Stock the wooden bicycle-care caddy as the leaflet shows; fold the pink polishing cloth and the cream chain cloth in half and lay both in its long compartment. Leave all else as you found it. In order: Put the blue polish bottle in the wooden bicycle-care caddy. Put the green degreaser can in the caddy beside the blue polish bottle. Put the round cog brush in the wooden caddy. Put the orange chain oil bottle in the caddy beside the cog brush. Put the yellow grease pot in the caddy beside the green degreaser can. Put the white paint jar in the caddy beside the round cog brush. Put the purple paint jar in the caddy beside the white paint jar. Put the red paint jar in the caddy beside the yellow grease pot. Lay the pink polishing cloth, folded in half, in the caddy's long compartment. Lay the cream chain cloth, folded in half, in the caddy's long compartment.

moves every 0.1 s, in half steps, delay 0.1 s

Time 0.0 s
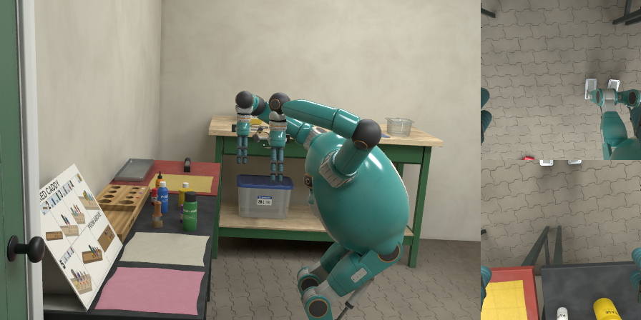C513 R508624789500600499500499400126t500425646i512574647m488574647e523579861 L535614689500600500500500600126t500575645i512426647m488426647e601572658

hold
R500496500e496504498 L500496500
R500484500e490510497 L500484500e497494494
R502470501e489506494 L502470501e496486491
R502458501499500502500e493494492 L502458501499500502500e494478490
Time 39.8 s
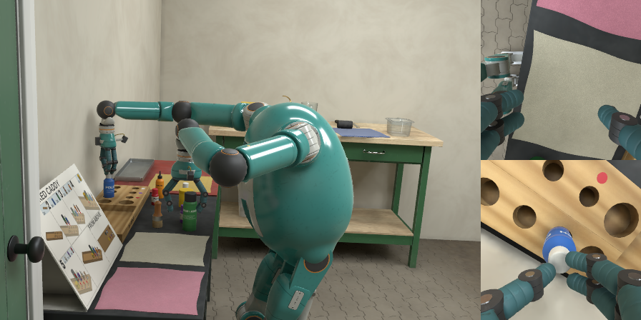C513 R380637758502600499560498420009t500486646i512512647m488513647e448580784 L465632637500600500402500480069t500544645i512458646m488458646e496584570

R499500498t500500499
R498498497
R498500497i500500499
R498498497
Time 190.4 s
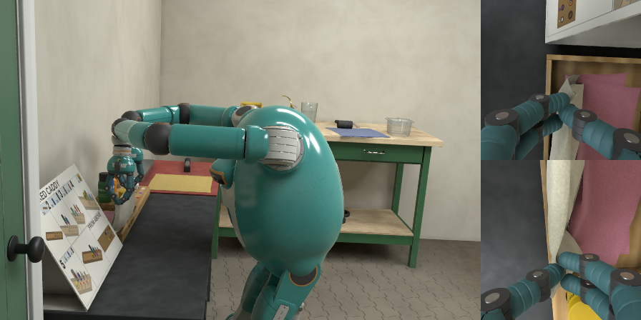C513 R408640716499600500400499500000t500494645i512506646m488507646e450582778 L407640670499598482400499500000t500507644i512500645m488495646e448576619

R455516500500500514500 L456516502499500513500
R457520501501500517500 L457520501499500516500
R458524499501500517500 L458524499501500517500
R462528499501500517500 L463528502500500519500
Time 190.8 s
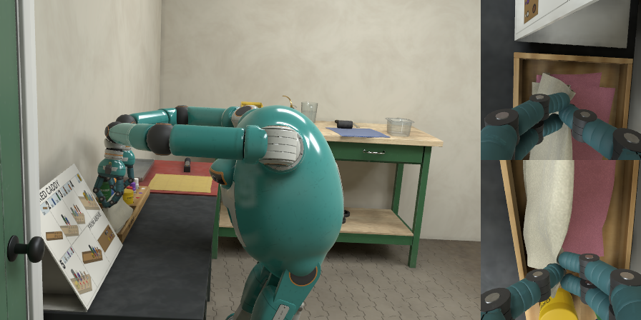C513 R398644716489599500401489501000t500494645i512506646m488507646e448584776 L397644670490598480400490500000t500507644i512500645m488495646e449578624

R467530500500500519500 L468532501500500519500
R473534502499500516500i500494497 L473534502500500514500
R478534500499500513500 L477534499501500513500
R484534499501500510500 L483534501501500510500
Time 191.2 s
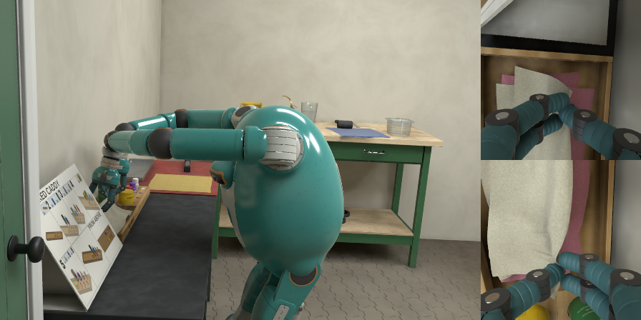C513 R390651716477597500403477500000t500494644i512506646m488507646e448588775 L389650670478596480402478500000t500507644i512500645m488495646e450582626

R488532500500500507500i500494498 L488532500500500507500
R491530499498500506500 L492530502500500507500
R494526501500500504500 L493526500
R497516501501500503500 L497516501
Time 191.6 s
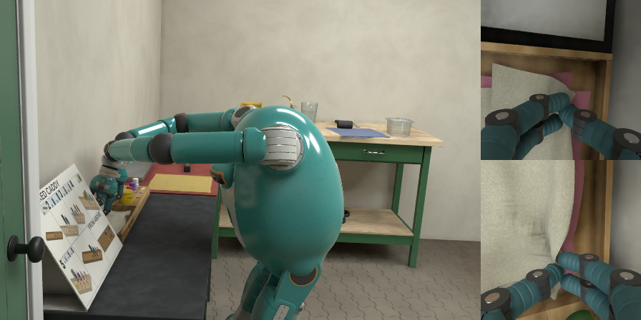C513 R387658716471596500404471501000t500494645i512506646m488507646e449592775 L386657670472594480404472500000t500507644i512500645m488495646e450586627

hold
hold
hold
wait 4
R498500503 L506502502
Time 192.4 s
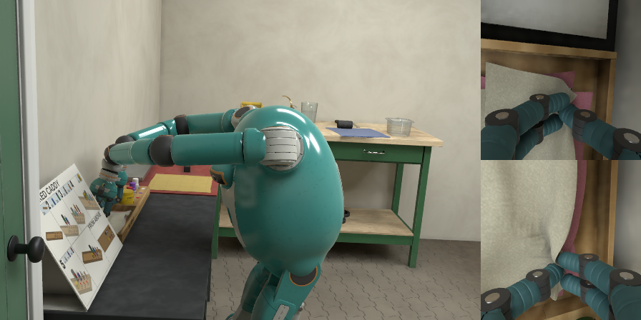C513 R387660716470595500405470500000t500494645i512506646m488507646e449593775 L386659670472594480404471500000t500507644i512500645m488495646e451587628

L512506503
R498502506 L516506505499500502500
L516504505
L509502504
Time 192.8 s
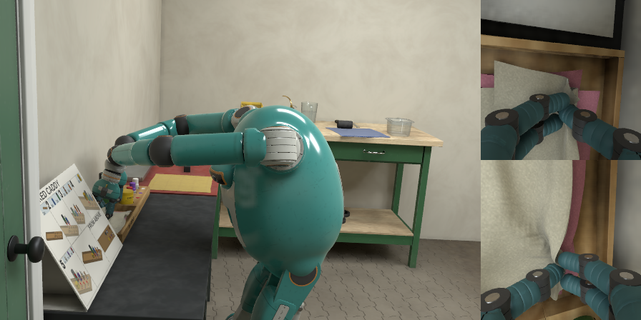C513 R387660717470595500405470501000t500494645i512506646m488507646e449593775 L388660671471594480405470501000t500507644i512500645m488495646e450587626

hold
hold
hold
R500502500 L493500500
R499502497499500497500 L487498499503502499500
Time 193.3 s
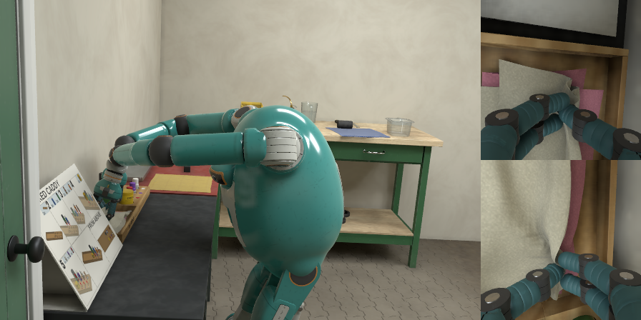C513 R387660717470595500405470500000t500494645i512506646m488507646e449593775 L388660671471593480405470500000t500507644i512500645m488495646e450587626

Rt500503498i500499499m500498499 Lt500498499i500498500m500502499
Rt500493500i500507500m500506500 L497500498500500500500t500507501i500488501m500493500
Rt500487501i500512501m500512501 Lt500513502i500482502m500487501
Rt500487501i500512501m500512501 Lm500487501
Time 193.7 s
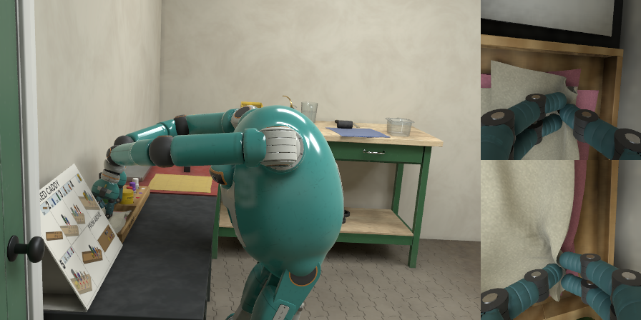C513 R387660717471596500404471501001t500491644i512509646m488509646e449593774 L387660671471594481404471501000t500510644i512494645m488492646e450587626

hold
Lt500503500i500496500m500496500
Rm500501500
R500498500 L499496502
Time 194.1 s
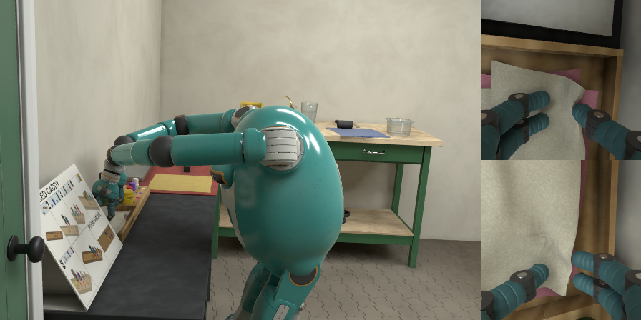C513 R387660717471596500404471501022t500480645i512519647m488519647e449593774 L387660671471594481404471501021t500520646i512482647m488481647e450587627

R500480500e498484503 L497480501
R500462500e500474504 L497462501
R502450501 L501452498
R507448500t500496500i500504500m500504500 L508448498501500498500t500504500i500496500m500496500
